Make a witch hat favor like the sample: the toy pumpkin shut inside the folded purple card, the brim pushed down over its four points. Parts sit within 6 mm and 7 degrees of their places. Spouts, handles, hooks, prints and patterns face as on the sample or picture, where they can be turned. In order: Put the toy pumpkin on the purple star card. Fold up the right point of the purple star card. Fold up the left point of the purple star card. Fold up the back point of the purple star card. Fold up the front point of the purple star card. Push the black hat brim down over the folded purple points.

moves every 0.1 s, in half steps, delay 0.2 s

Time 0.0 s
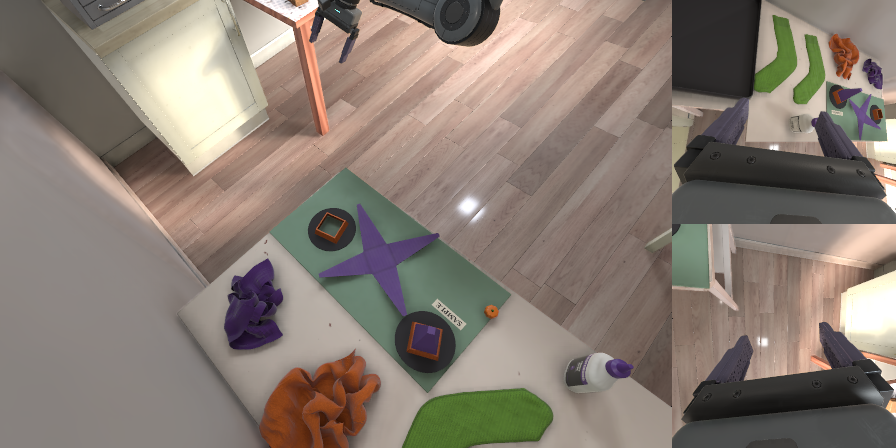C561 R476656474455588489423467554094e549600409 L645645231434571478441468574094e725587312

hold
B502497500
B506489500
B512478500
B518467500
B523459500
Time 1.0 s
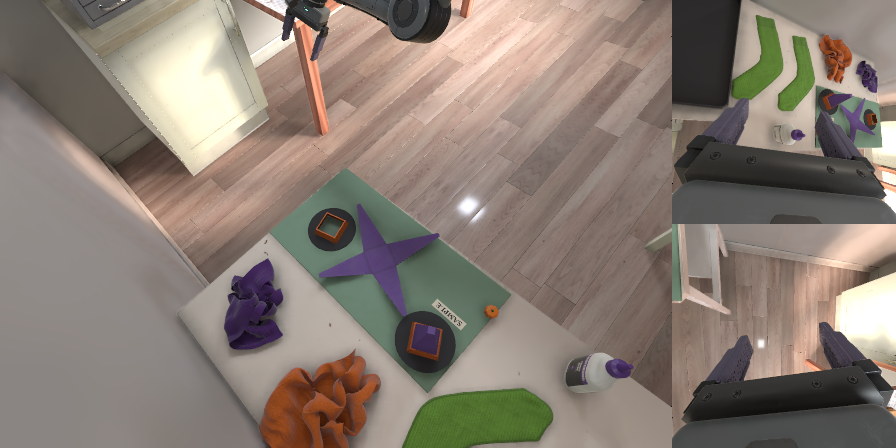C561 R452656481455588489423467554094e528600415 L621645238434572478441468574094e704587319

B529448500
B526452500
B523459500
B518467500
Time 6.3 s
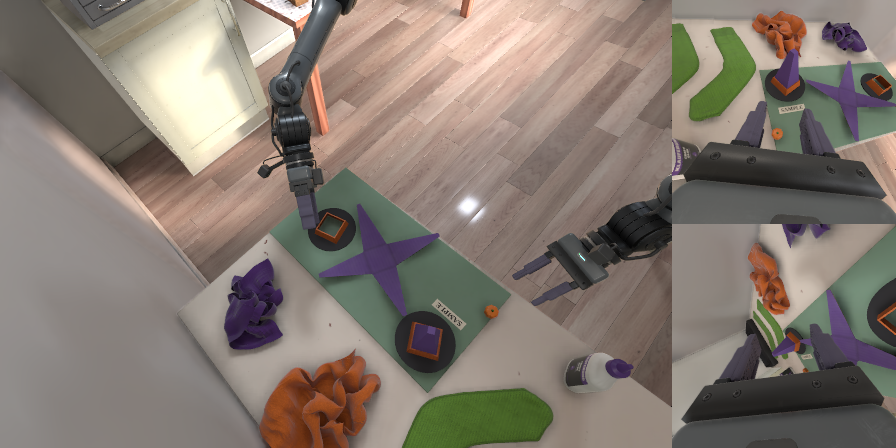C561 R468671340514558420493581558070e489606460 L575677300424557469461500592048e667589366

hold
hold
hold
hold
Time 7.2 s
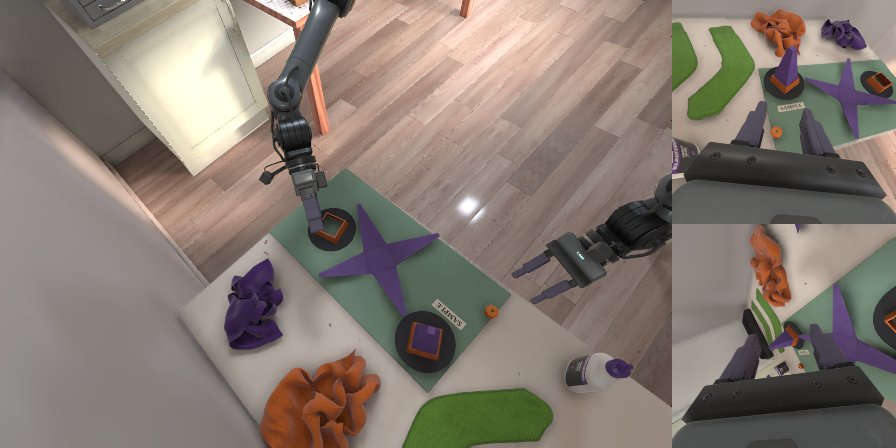C561 R470672338518557420488582556070e488607458 L575678301424558469462500592048e668590366

R500550500e501542496 L500550500e496546499
R500544500e501540498 L500544500e498542499
R500540500e500540500 L500538500e500538500
R500540500e500540500 L500540500e500540500
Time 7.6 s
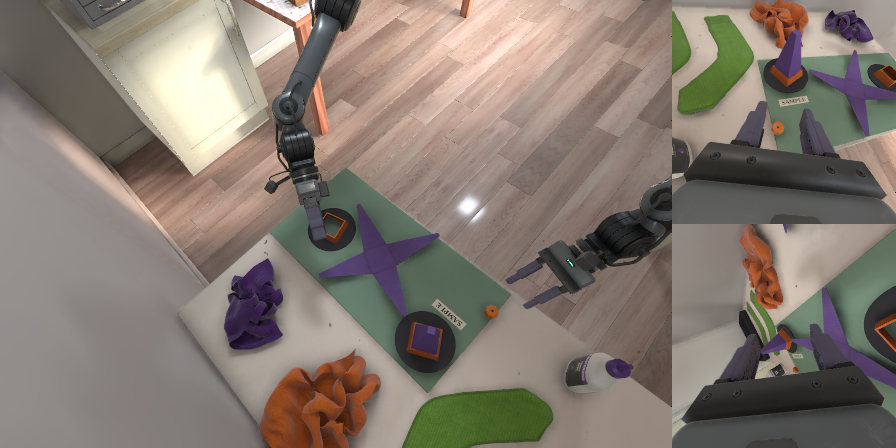C561 R470682338518557420488582556070e488615457 L575689301424558469462500592048e667599365

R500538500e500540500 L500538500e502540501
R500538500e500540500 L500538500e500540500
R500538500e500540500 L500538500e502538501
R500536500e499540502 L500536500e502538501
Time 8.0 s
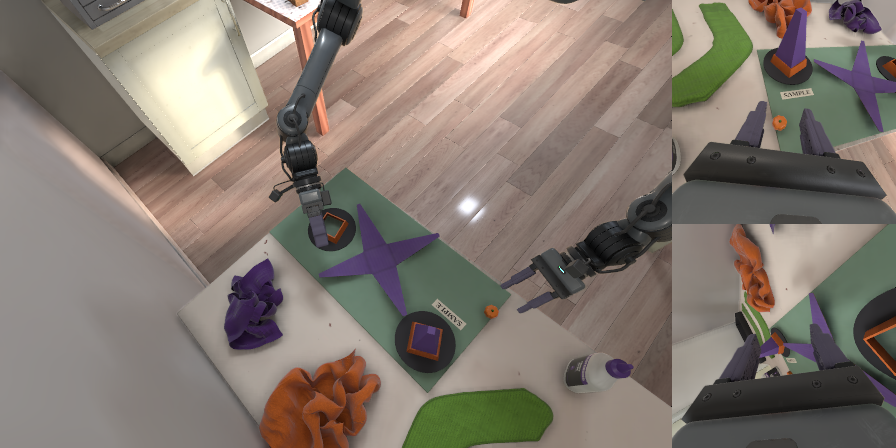C561 R470691338518557420488582556070e488624457 L575697302424558469462500592048e667608365

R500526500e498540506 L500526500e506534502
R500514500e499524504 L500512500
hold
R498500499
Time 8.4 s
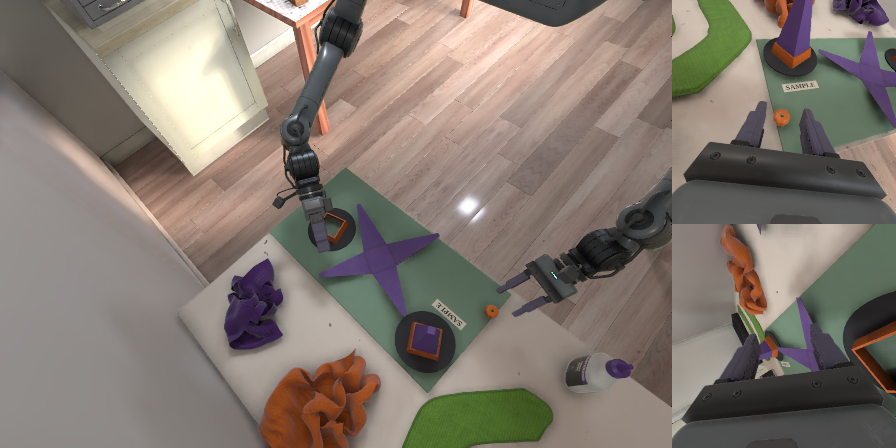C561 R470699338518557420488582556070e488633458 L575705301424557469462500592048e668616366

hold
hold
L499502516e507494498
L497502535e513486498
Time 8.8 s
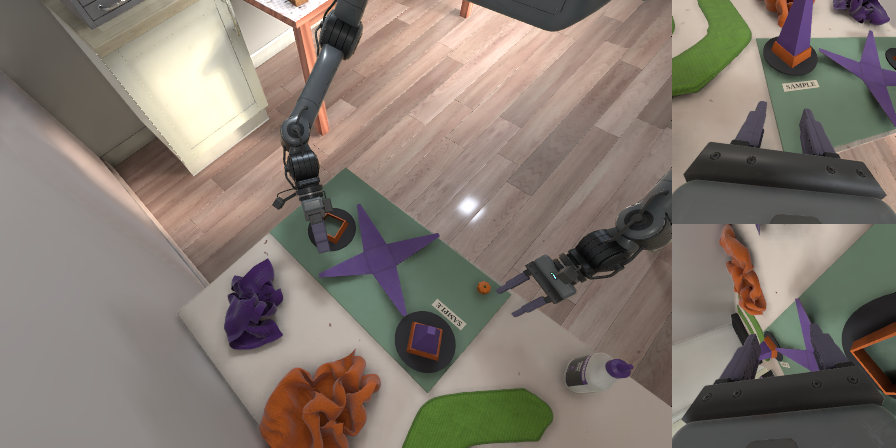C561 R470699338518557420488582556070e488634458 L575705301424558469462500592048e668617366

L497504552e518480498
L494508561500500500496e516482495
L480522546e499500483
L471538524e479522482
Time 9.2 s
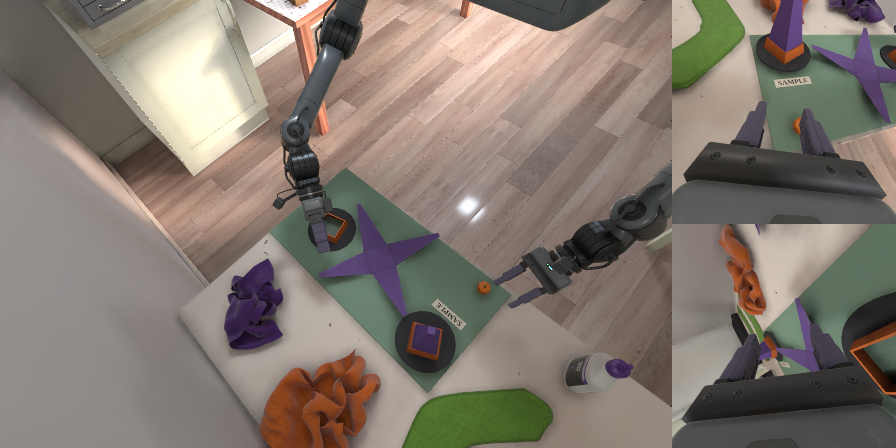C561 R470699338518557420488582556070e488634458 L574706308424558469462500592048e671614365

L470542502499500502496e468532487
L476540496500500500496e470530483
L485534495e477520480
L493526496500500500496e482514484
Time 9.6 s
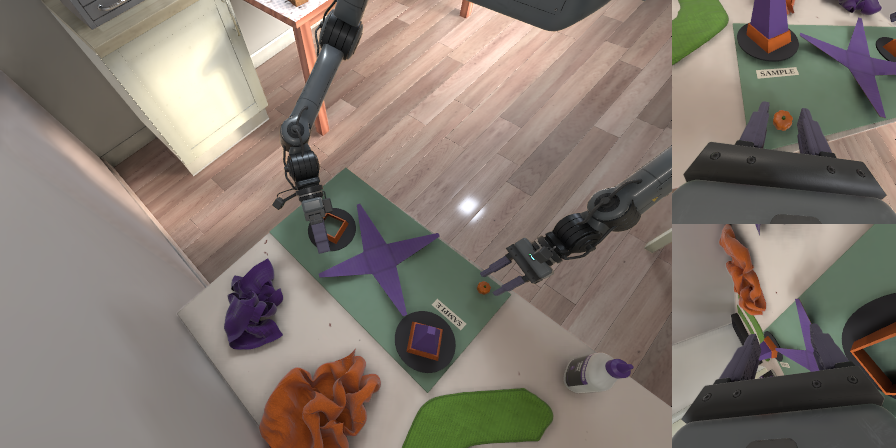C561 R470699338518557420488582556070e488634458 L569713315424557469462500592042e667617362

L497516497e491508490
L500506500500500500496
hold
L500500500500500500496
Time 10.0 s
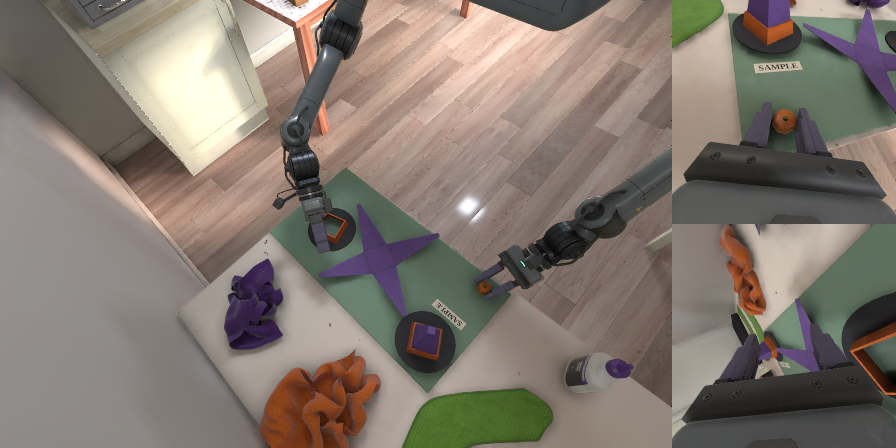C561 R470699338518557420488582556070e488634458 L567718314424557469462500592036e663620359

L500500500
L499496502
L497480501500502500500
L491464503500504500496
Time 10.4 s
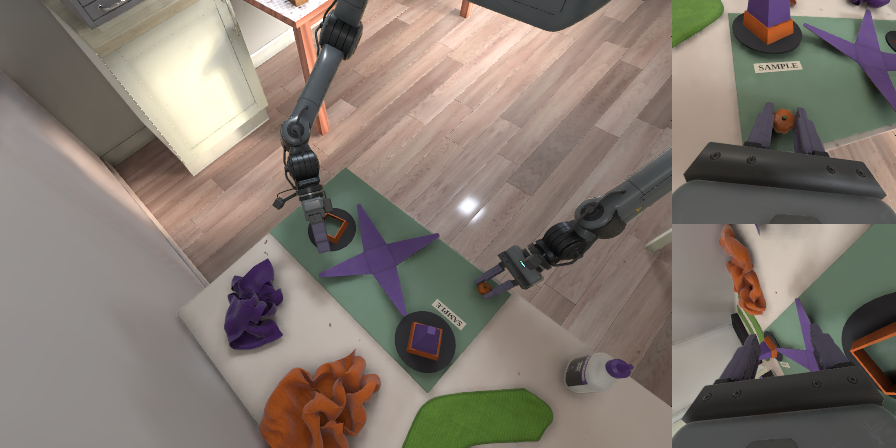C561 R470699338518557420488582556070e488634458 L567718314424557469462500592031e663620359

L468456513500512500500
L444458523500522500500
L423468529500530500500
L413482534500536500500e466520457
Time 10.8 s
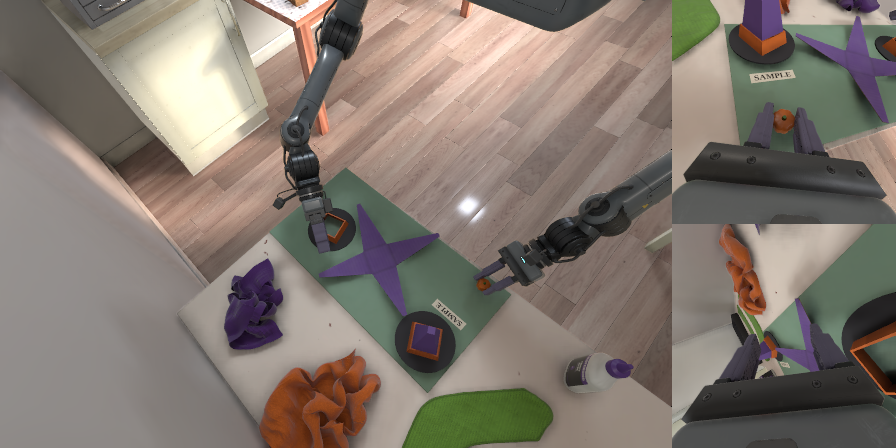C561 R470699338518557420488582556070e488634458 L564712315423557472466500594030e666618357

L408492536500538500500
L406498540500540500500
L404498540500540500500e433524429
L407500538501540498500
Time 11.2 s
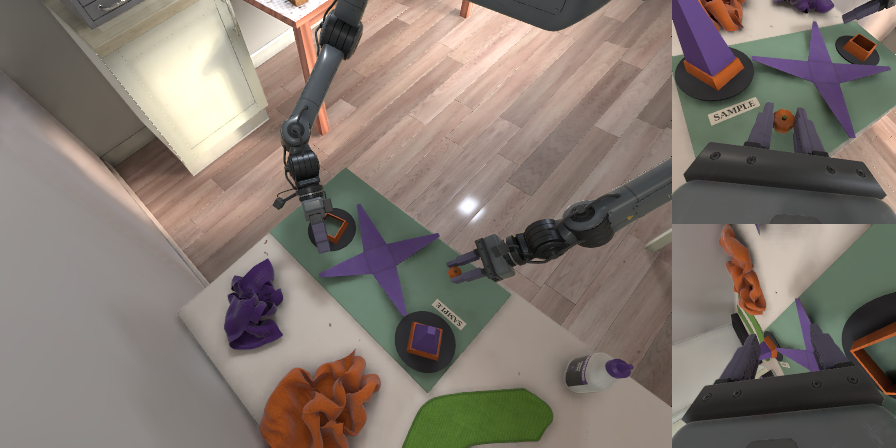C561 R470699338518557420488582556070e488634458 L548707321419557489487500599030e659622348

L410500535501540498500e415520433
L413502538502538501500e408510429
L421508533500534500500e405504432
L430514527500530500500e405500445
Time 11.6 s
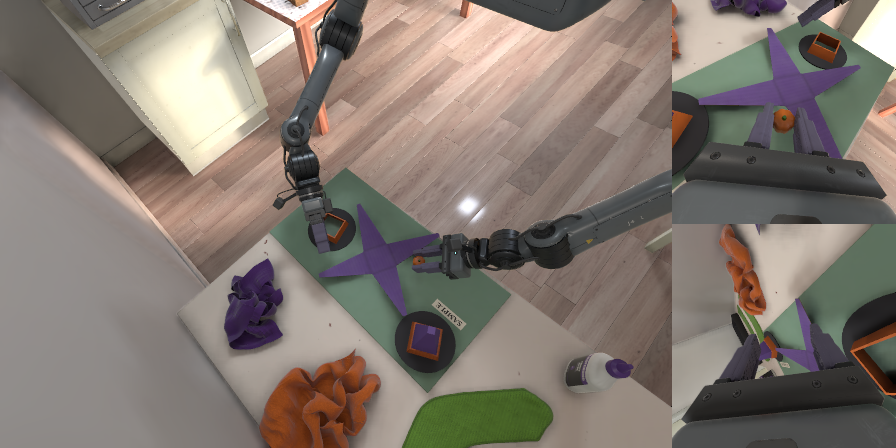C561 R470699338518557420488582556070e488634458 L524707331420557517521500598030e643627333

L444514523500524500500e419498460
L461512516500516500500e439496473
R502500501 L482508509501508498500
hold
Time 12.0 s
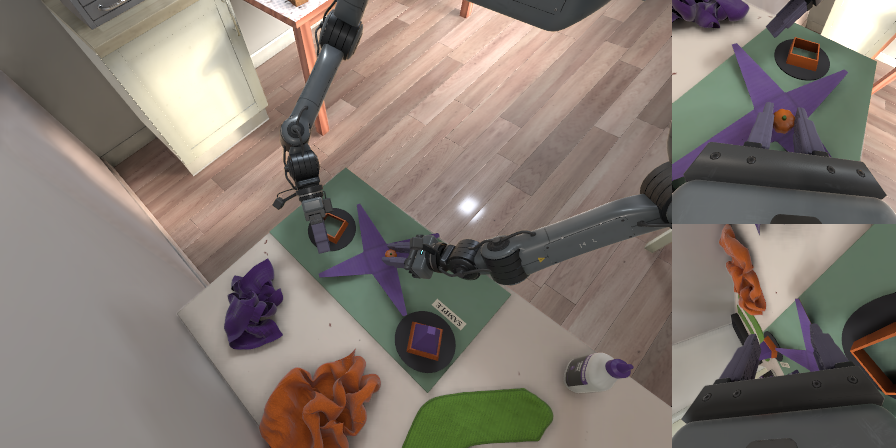C561 R470699338518557420488582556070e488634458 L510709337425557534541500591030e623627321

hold
hold
R501512496 L489516507e481502500
R503524491 L480532510e464504501
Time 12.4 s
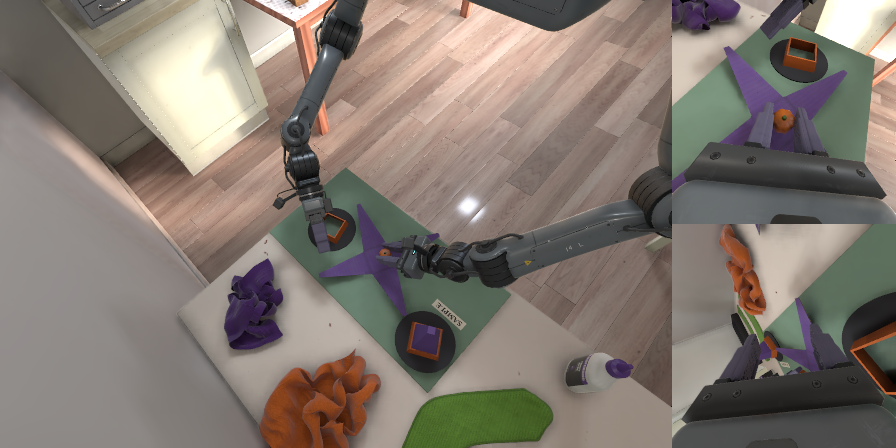C561 R470699338518557420488582556070e488634458 L506711339427558538546500589030e618627319

R504528487 L482534509e464504501
R505530485499498502500 L492528504500500500510e473500497
R507532485 L498516499500500500509e484498497
R504530487 L501506498e497498497
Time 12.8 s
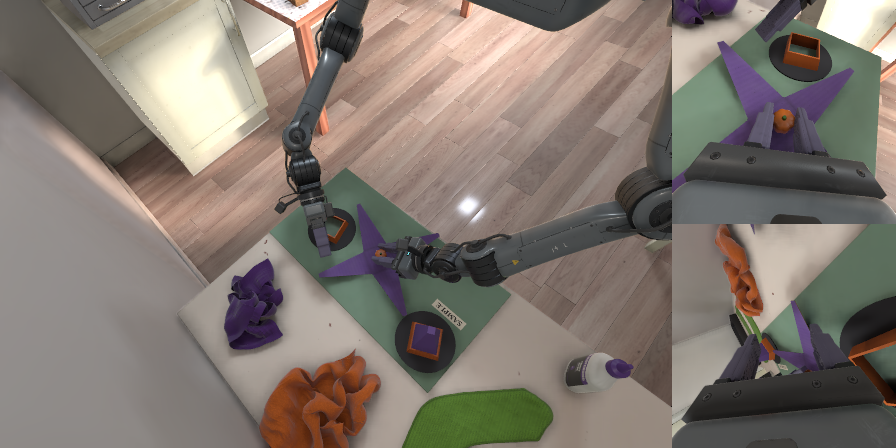C561 R470703336518557420488582556070e488634454 L503716341427557538546500589030e613628319

R504528489 L510500495e505494491
R503524491 L520502490e511488485
R504514493 L519510487e506492489
L513516494
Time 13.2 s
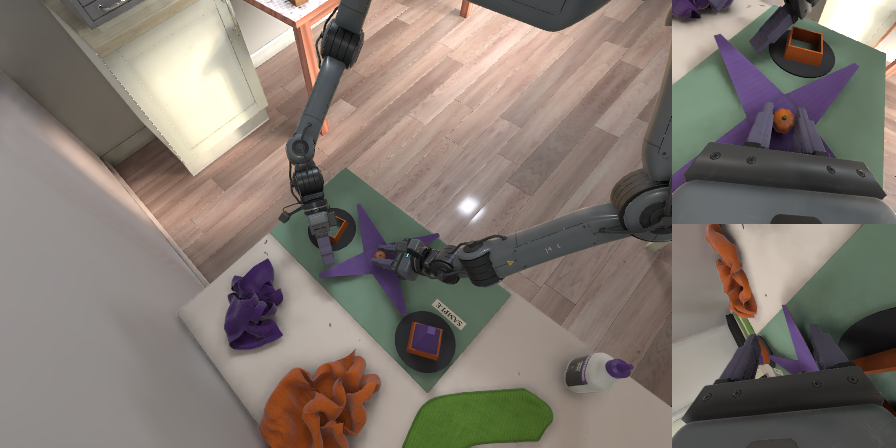C561 R472710334518557420487582556070e489634448 L504718340427557538546500589039e611627318

hold
L509516503499500497500
hold
hold
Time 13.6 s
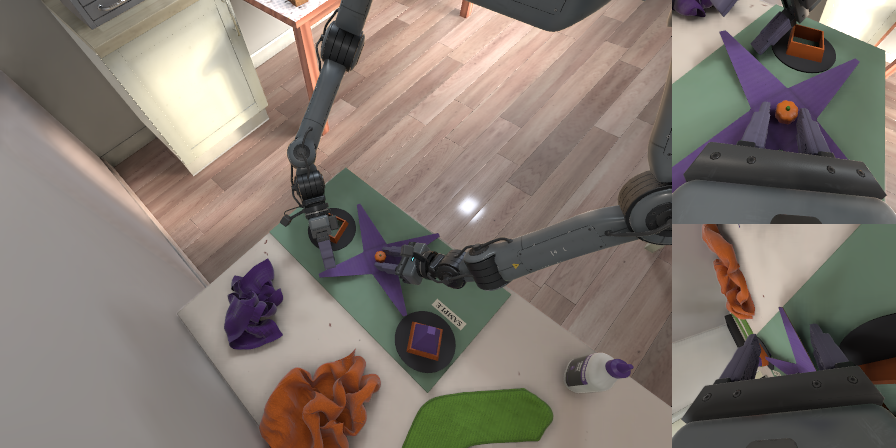C561 R472712332518557420487582556070e489634446 L506718338426556538546500589039e612626317

hold
hold
R501502503
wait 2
R502500501
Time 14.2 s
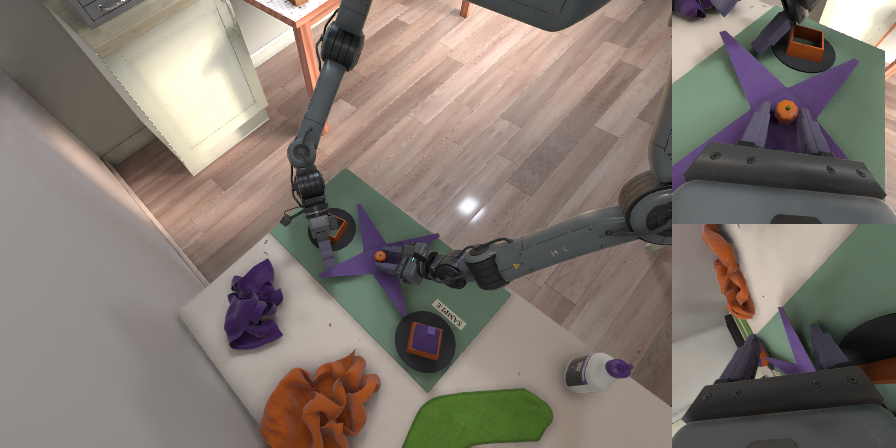C561 R472712333518557420487582556070e489634447 L506719338426556538546500589039e612626317

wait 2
R504500489
R506500475
R509498467
R512496470501498503500
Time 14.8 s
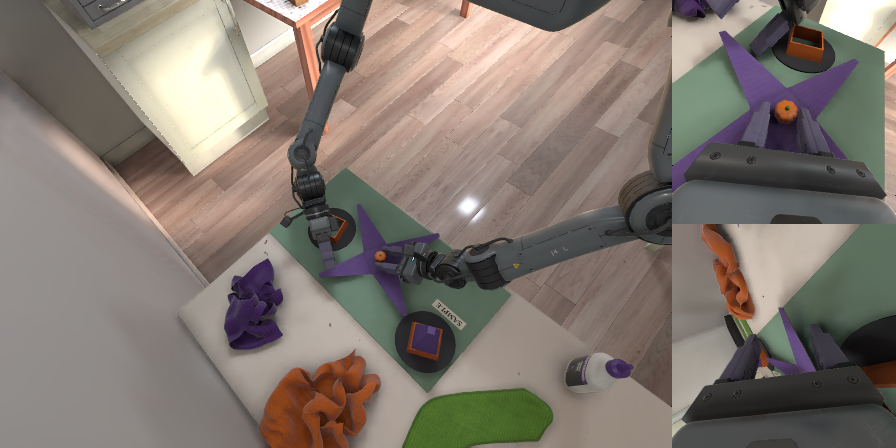C561 R472712331518557420487582556070e489634445 L506719338426556538546500589039e612626317

R515478486499490515500
R521462501495480528500
R532462513492466542500
R542468514490458554500
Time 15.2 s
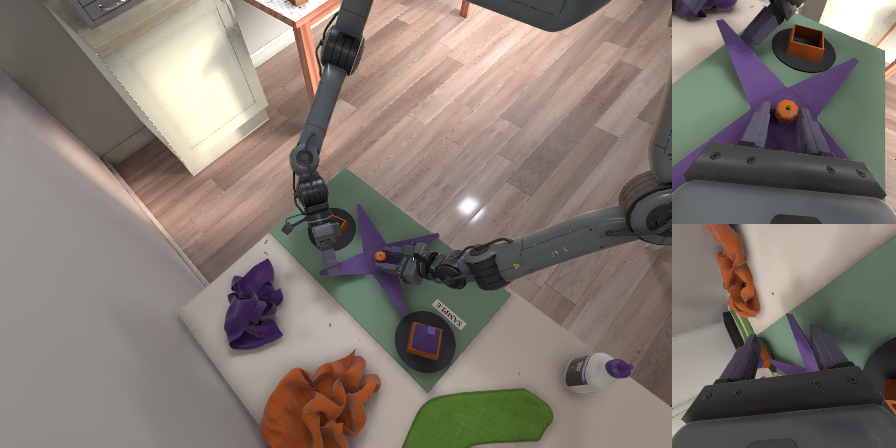C561 R475708326518558420478581554070e489634442 L506719338426556538546500589039e612626317

R545478517491454558500
R548486520491454558460
R540494520488454559460e485492527
R531504521488452559460e483490520
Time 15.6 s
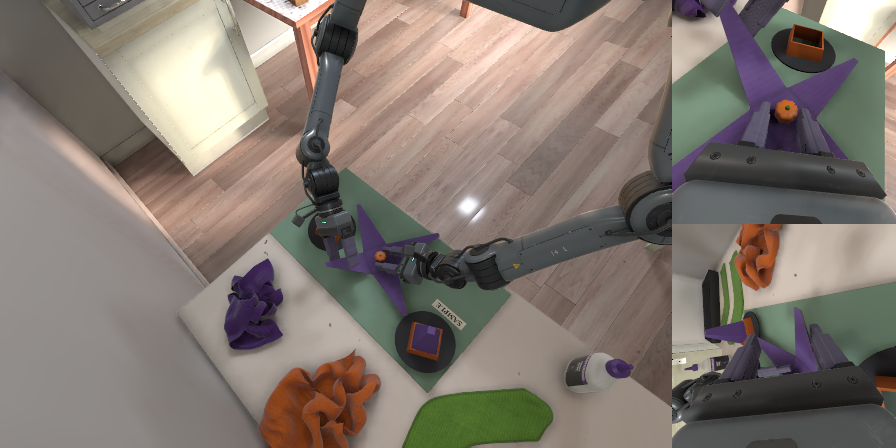C561 R483702328519560422438568538070e485633451 L506719338426556538546500589039e612626317

R522512522491452558460
R516520522491454558460
R523530527490458554474
R528540530490462547500
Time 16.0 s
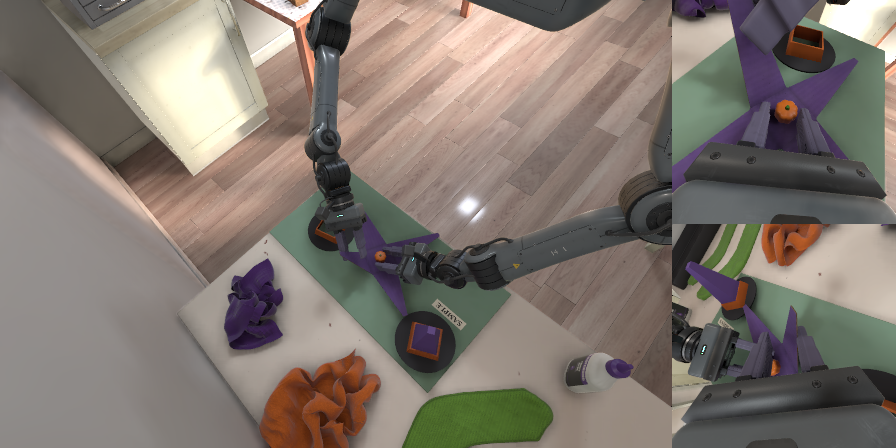C561 R490703333518563425404528500030e481630456 L506719338426556538546500589039e612626317

R526546530494470538500
R522550529498480525500
R514540515497488514500
R508534509497494508500
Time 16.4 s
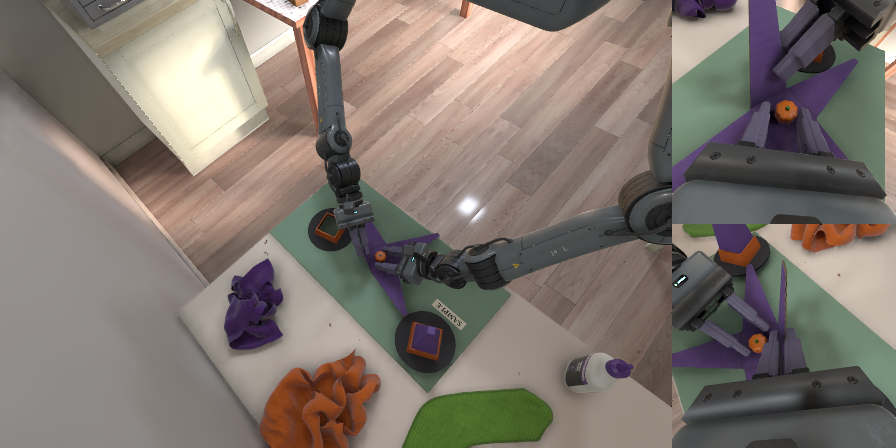C561 R494711339517564425403497475010e479629457 L506719338426556538546500589039e612626317

R503530503e501502484
R503526505e497498484 L510512501
R499514504 L518500496
L528484492499498496540
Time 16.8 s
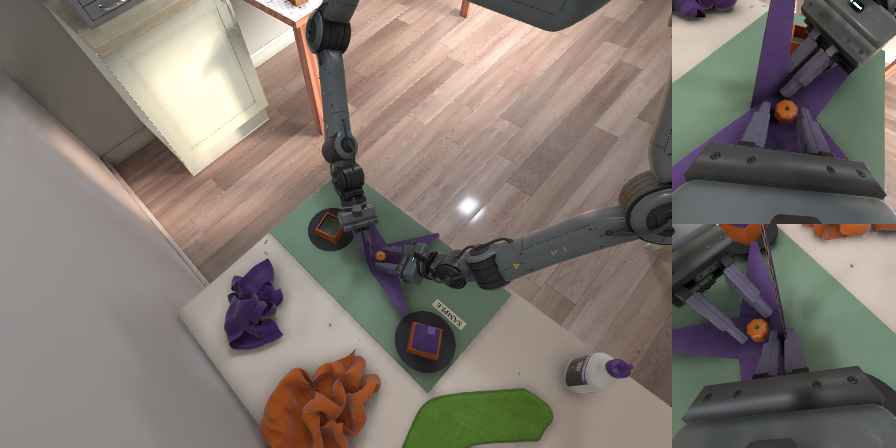C561 R496719340517564425405489470010e480630455 L506719338426556538546500589039e612626317

R504514508 L539460490505494497540
L546448490514486496540
L541456503529468495540
L533468522544454494535
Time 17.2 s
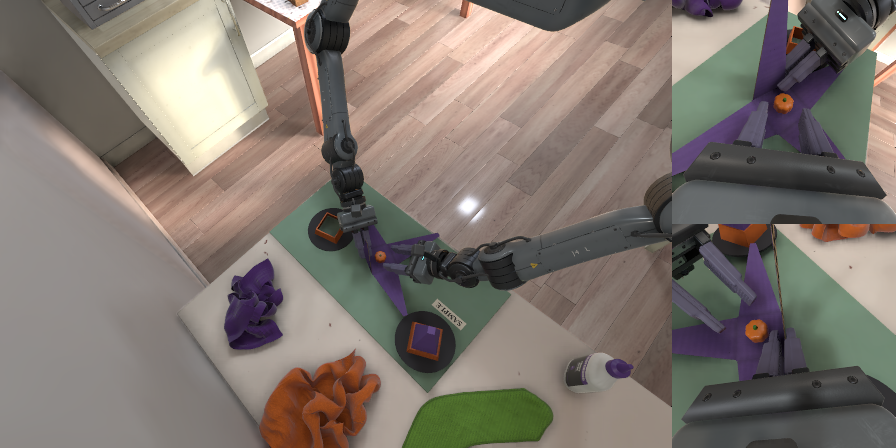C561 R496719340517563424405489470010e480630454 L511714336427557537544498590045e619623314

L530476531551448492500
L527476526551446492500
L527478526551446492500
L529478527551446492500
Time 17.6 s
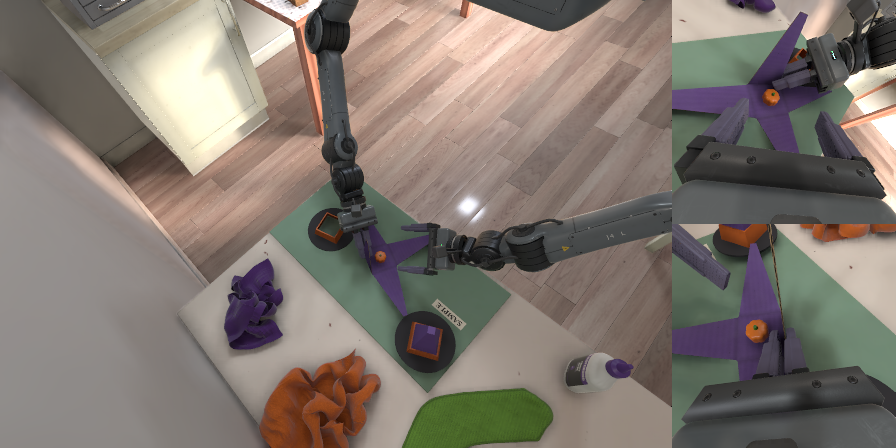C561 R496719340517563424405489470010e480630454 L520705340418550527509464593094e635622319

L529478527551446492500
L531480527551446492500
L533482528551446492500
L538484525551446492500
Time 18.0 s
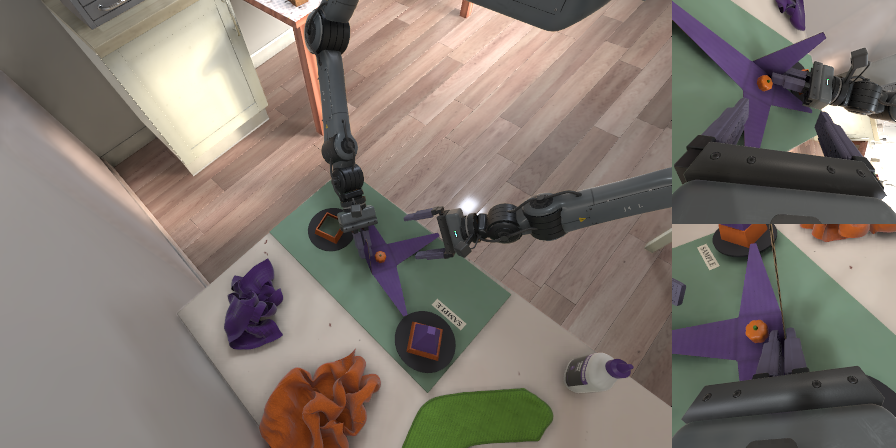C561 R496719340517563424405489470010e480630454 L525701345413548513475435572094e647623330

L554494520549448491500
L571508515547450491500
L568526510540458493500
L551542506531468496500
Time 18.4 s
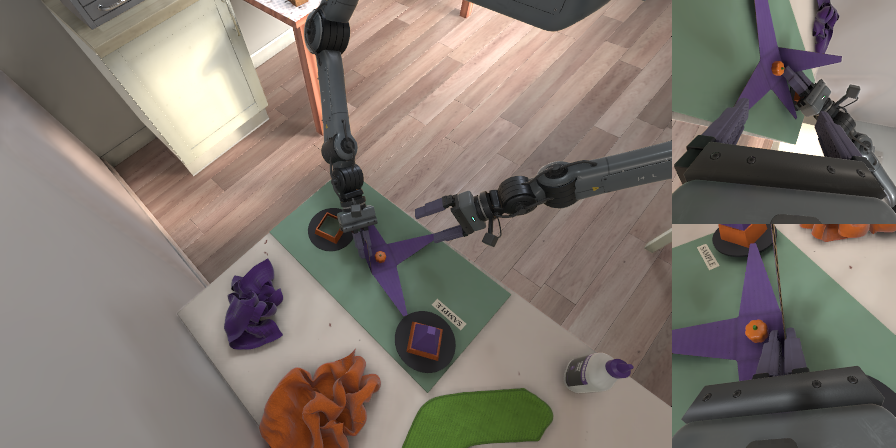C561 R496719340517563424405489470010e480630454 L537698350415553496447417520094e658621343

L521544501518482498500
L498538499
L494522500500498500500
hold
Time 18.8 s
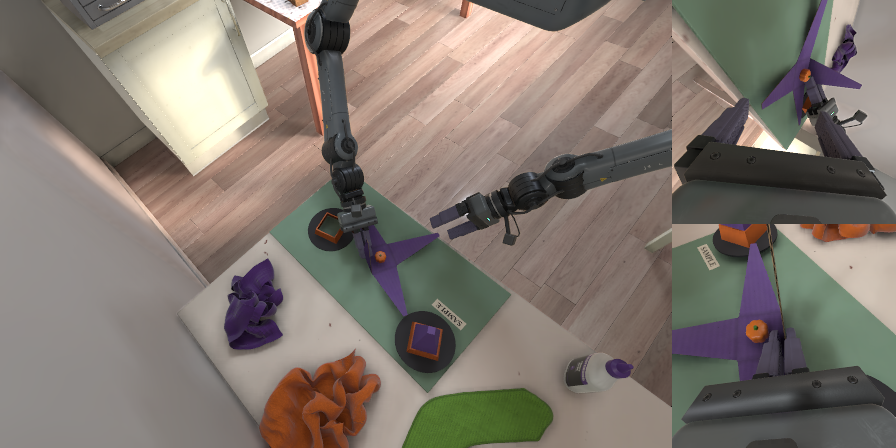C561 R496719340517563424405489470010e480630454 L545706351419557490443418493094e662620350

hold
hold
hold
hold
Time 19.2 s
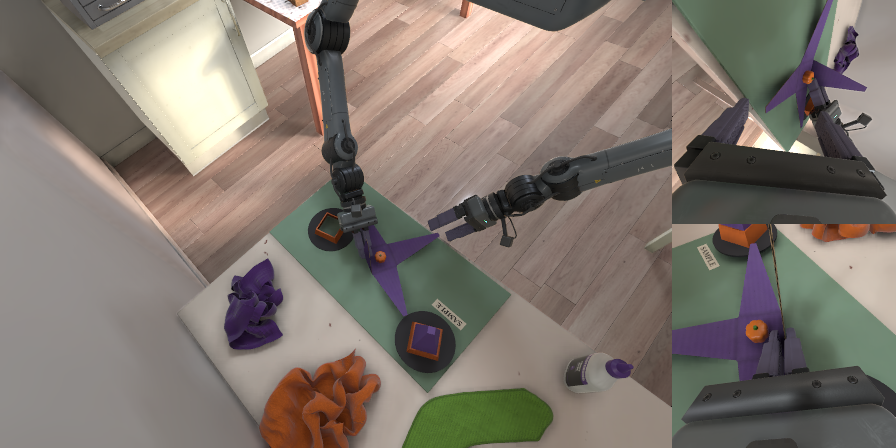C561 R496719340517563424405489470010e480630454 L545708351419557489444418492094e661622351

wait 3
L484500499
L465502499
L454502497
L456496498500498500500
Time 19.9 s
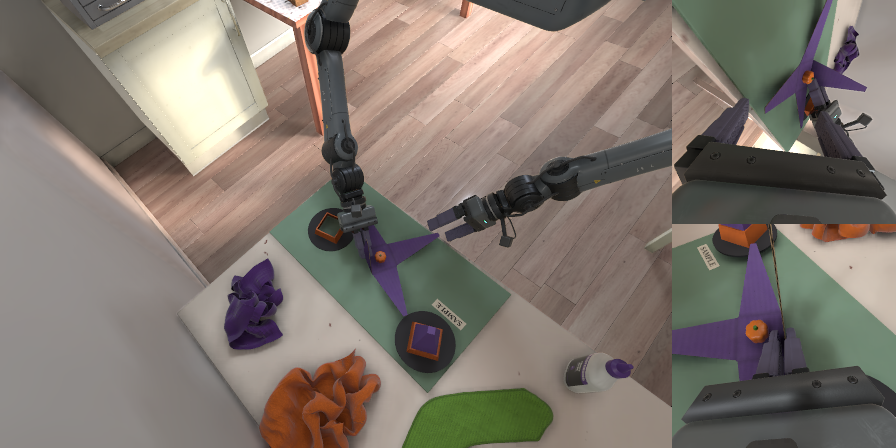C561 R496719340517563424405489470010e480630454 L543708351419557489443418493094e660622351

L472478497
L482458496
L475440492
L460432489
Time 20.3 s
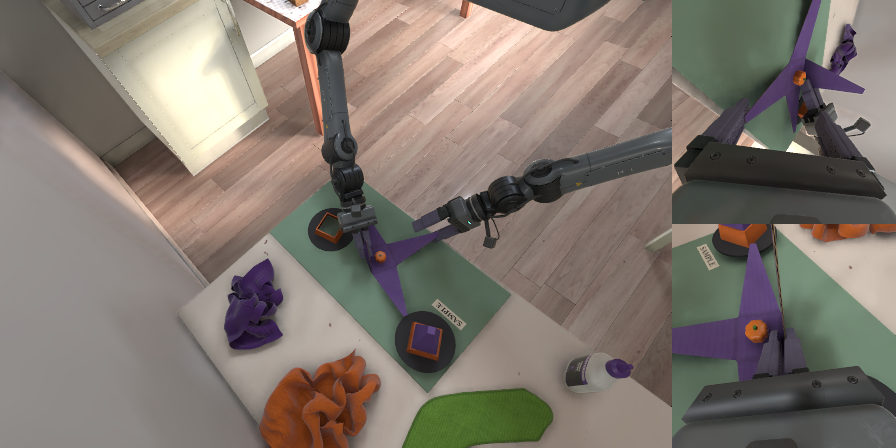C561 R496719340517563424405489470010e480630454 L534706350419557488444418492094e655626352

L442434483e482512492
L430444476e464522494
L422460476
L418476475
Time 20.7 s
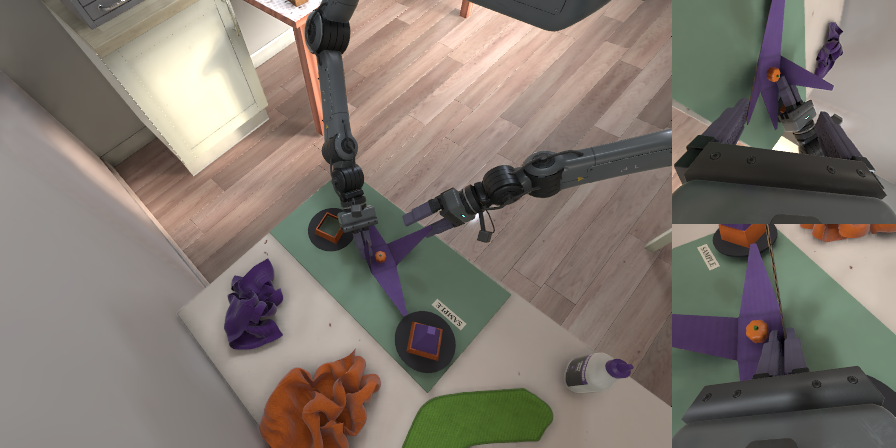C561 R496719340517563424405489470010e480630454 L526692347419557488443418492094e654626350

L416494474
L420508473
L439514482
L460516489
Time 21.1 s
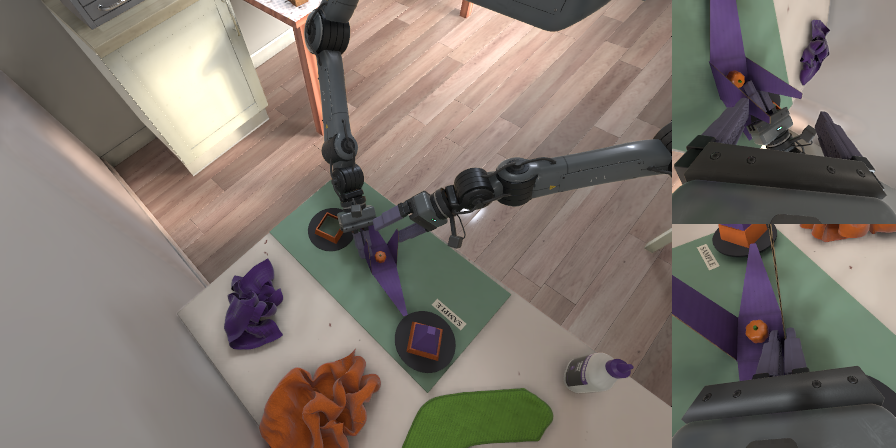C561 R496719340517563424405489470010e480630454 L507687341419557488444418492094e640633348

L482512496
L500504500
L521496507
L540490513
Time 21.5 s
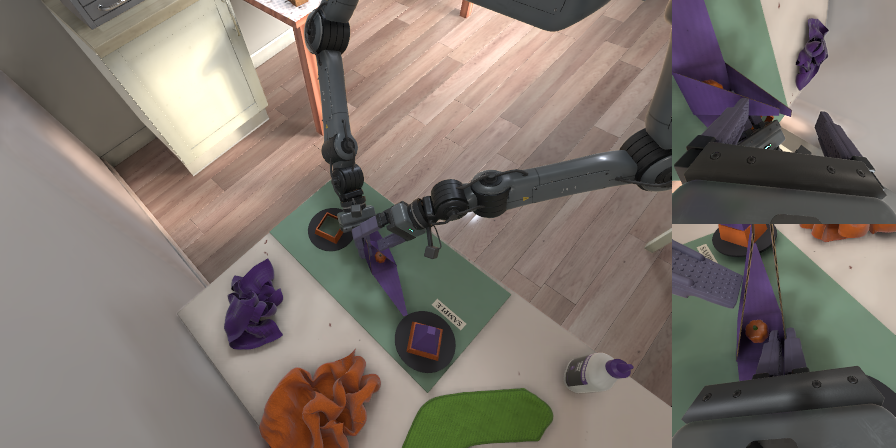C561 R496719340517563424405489470010e480630454 L497689338419557488444418492094e630636347

L564494522
L582500525
L588516527
L583528517
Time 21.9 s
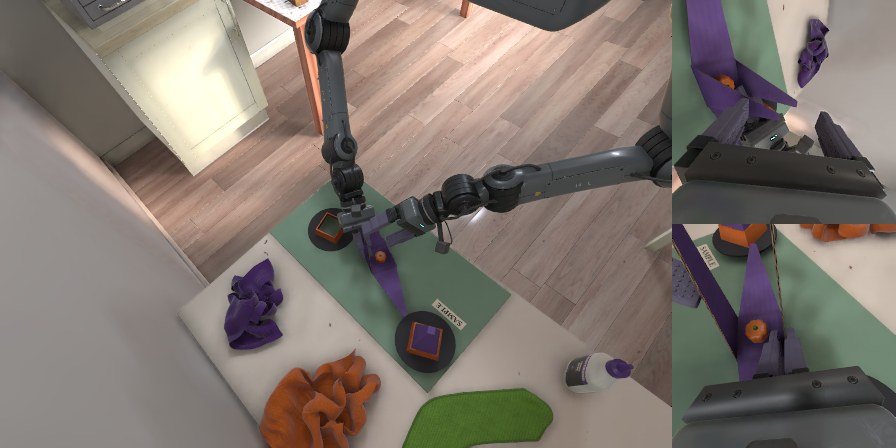C561 R496719340517563424405489470010e480630454 L505688340419557488444418492094e638634347

L563524477
L542516432
L520516408
L505524409
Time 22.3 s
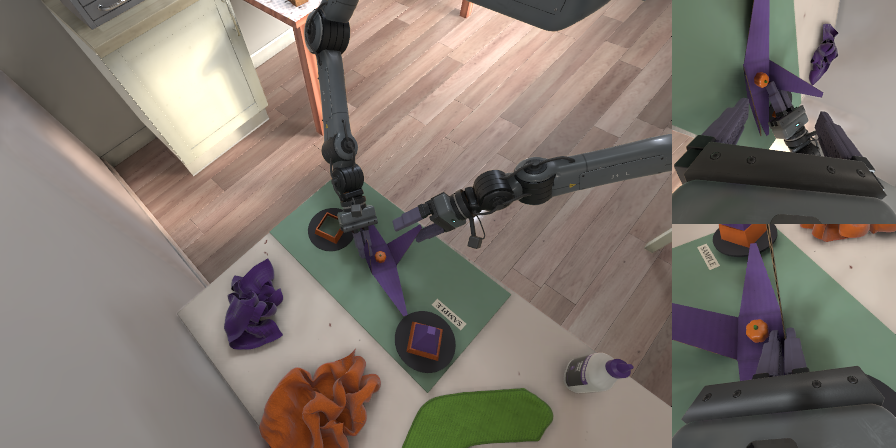C561 R496719341517563424405489470010e480630454 L523692342419557488444418492094e651627347

L493534415
L484540415
L479544423
L477544437501500498500
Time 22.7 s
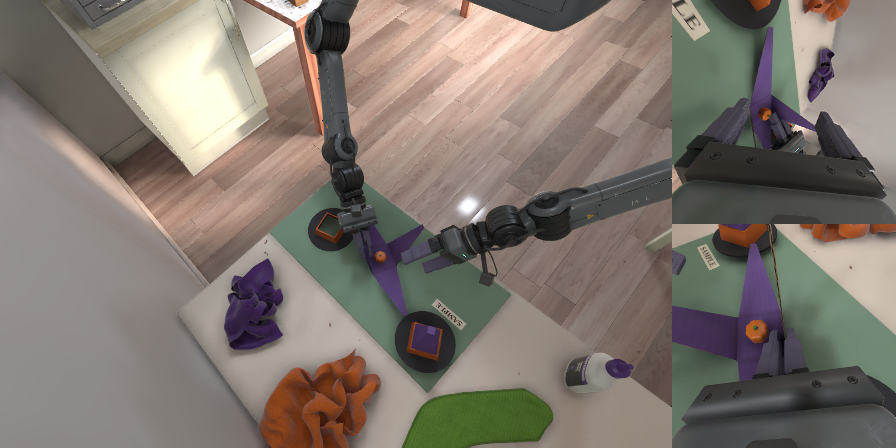C561 R496719340517563424405489470010e480630454 L524697322418557488444418492094e649625337

L477540463
L480534483
L490522499
hold
